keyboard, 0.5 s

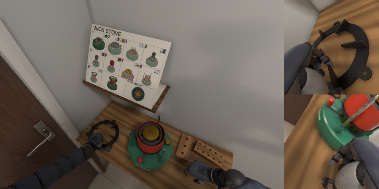R 239 756 165, 0 100 0, -80 0 60, 13, tips 15 27 125, 15 67 126, 6 43 74, -10 40 66, -21 40 59. L -262 848 380, -1 99 11, 3 11 -99, 29, tips 15 -17 124, 15 -77 125, 6 -44 74, -10 -40 66, -22 -39 59. Base. Camera 868, 0 72 69, 100 0 0

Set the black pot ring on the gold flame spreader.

L> d1 r26 w1 x16 thumb 1 -12 -3 index 1 10 -3 middle 0 0 -4 ring 0 0 -4 little 1 -1 -3
